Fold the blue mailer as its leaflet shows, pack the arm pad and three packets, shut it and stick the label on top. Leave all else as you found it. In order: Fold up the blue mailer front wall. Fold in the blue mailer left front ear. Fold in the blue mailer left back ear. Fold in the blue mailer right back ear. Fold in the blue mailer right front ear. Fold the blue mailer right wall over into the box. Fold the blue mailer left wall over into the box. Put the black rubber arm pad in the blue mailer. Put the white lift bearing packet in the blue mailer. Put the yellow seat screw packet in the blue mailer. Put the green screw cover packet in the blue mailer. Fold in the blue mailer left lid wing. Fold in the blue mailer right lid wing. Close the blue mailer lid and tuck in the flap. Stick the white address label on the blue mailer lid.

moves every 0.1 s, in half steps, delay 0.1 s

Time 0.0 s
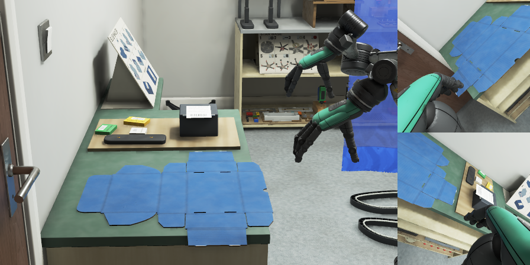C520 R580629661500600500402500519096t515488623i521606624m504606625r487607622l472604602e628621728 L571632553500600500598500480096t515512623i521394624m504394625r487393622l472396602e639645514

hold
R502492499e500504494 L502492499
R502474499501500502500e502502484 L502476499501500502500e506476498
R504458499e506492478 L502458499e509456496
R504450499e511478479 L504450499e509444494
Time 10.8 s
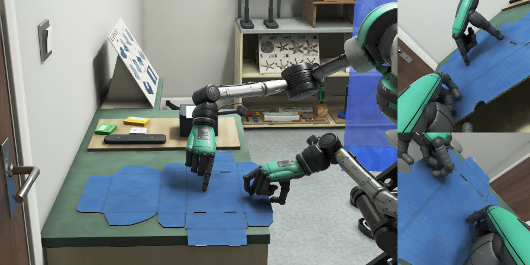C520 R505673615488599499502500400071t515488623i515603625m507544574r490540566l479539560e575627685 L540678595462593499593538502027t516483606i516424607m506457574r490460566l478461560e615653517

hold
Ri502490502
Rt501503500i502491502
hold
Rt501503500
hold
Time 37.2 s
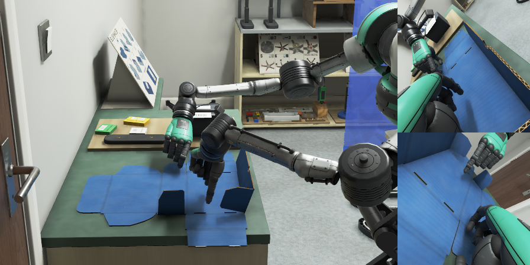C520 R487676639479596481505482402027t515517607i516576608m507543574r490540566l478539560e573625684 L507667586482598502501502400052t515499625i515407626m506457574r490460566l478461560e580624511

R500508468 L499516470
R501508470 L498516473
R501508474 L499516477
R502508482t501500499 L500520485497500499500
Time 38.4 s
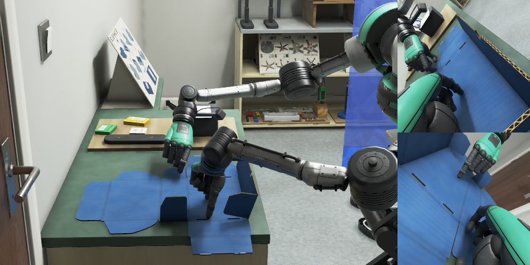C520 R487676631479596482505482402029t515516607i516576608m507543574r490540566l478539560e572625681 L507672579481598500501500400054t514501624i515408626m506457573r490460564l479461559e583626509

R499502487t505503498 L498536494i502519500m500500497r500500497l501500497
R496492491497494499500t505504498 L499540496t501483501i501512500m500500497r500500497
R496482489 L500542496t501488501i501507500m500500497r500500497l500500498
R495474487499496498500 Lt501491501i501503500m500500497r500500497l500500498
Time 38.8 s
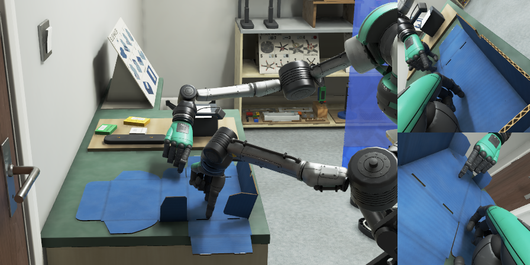C520 R487675631479596481507482402029t518516607i516576608m507543574r490540566l478539560e572625680 L507672578481598501502501400048t514498624i515414626m506457569r490460561l479461556e583626509

R497472482t500504498 Lt501493501i501500500m500500497l500500498
R497470475t499503498 Lt501494501i501499500r500499499l500499498
R497468469t499503498 Lt501496500i501498500m500499500r499498500l500499500
R496470463t499503498 Li501497500m500500502r499498502l500499501
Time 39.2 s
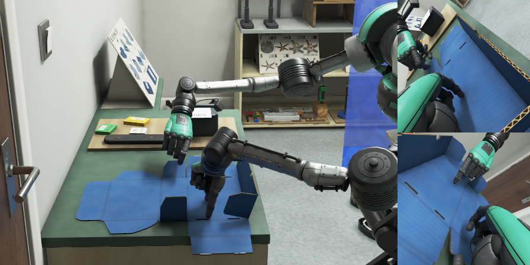C520 R487667629480596481508482402027t519518606i516576608m507543574r490540566l478539560e571622681 L507672579481598500502500400049t514499624i514414626m506457566r490460558l479460553e583626509

R496476457t498502499 L498542494503502497500t501497500i501496500m500500503r500499503l500500502
R496484452t498500499 Lt501498501m500500503r500500503l500501503
R495496448t498499500 Li501496500m500500503r500501503
R493510445t499498500 Lm500500503l501501502
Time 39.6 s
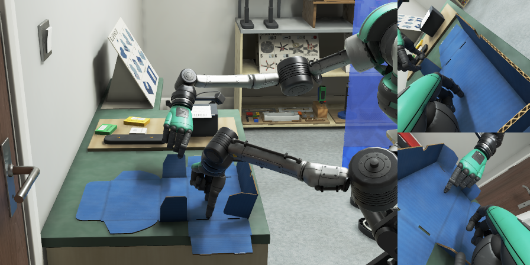C520 R488661622480596480508482402024t517521605i516576608m507543574r490540566l478539560e570622679 L507672578481598500502501400049t514498624i514413625m506456569r490459561l478460555e583626509

R494524442t499497501
R493540445t499496501e494506472 Lt501499500r500500501l501500501
R493550455t499493502 Li501496500m500500501r500500501l500500501
R492542464
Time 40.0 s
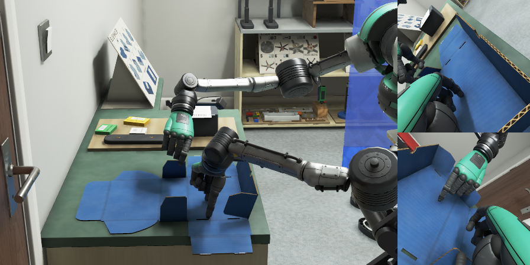C520 R488664610480596481508482402025t516519606i516576608m507543574r490540566l478539560e568622674 L507672578481598500502500400048t514498624i514413625m506456571r490459563l479461557e583626509

R495538472 Lm500500501r500500501l500500501
R496534478
R496512491 Lt501499501
R499472503
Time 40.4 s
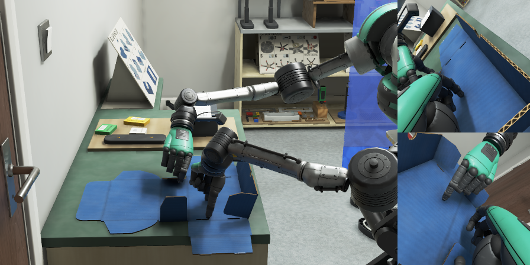C520 R488671603480596480508482402028t516516607i516576608m507543574r490540566l478539560e568624669 L507672578481598500501501400049t514499624i514413625m506456572r490459564l479461558e583626509

R506440521497500497500
R519426542493500492500
R534432560491498488500t501501500
R547442572487498484500
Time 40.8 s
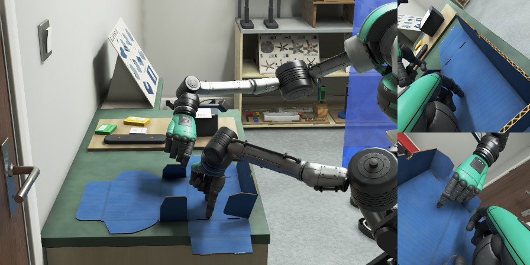C520 R492657610482596477508478403028t516516607i516576608m507543574r490540566l478539560e571623680 L507672578481598500501500400049t514499624i514413626m506456572r490459564l479461558e583626509

R562458566482498481500e543510578
R579470548478498483500
R594478532474496484500
R600482525472496483500
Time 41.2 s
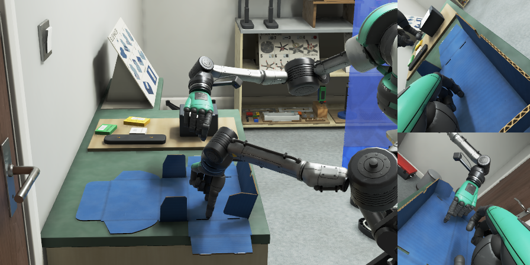C520 R506649621492594466506467406028t516517607i516576608m507543574r490540566l478539560e579626693 L507672578481598500501500400049t514499624i514414626m506456572r490459564l479461558e583626509

R599494522471498486500
R596510520468498489500
R582520517469498493500e589520540
R563524512473498496500e573514527
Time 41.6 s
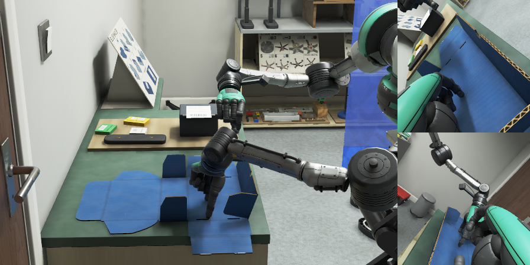C520 R529646626500585447504447415028t516517607i516576608m507543574r490540566l478539560e598633707 L507672578481598500501500400049t514499624i514414626m506456572r490459564l479461558e583626509

R539520506481498497500
R513514501
hold
R493504498499500498500
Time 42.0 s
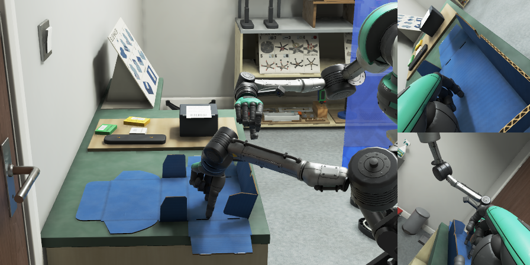C520 R540649628502577436504436423028t516517607i516576608m507543574r490540566l478539560e609635711 L507672578481598500502500400049t514499624i514414626m506456572r490459564l479461558e583626509

hold
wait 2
R491504499
R489506498
R488508496
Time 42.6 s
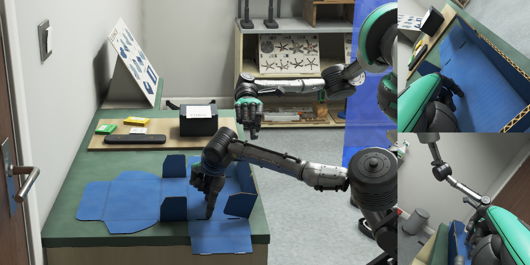C520 R540649628502577436503436424028t516517607i516576608m507543574r490540566l478539560e609635711 L507672578481598500501500400049t514499624i514414626m506456572r490459564l479461558e583626509

hold
hold
hold
R490526497
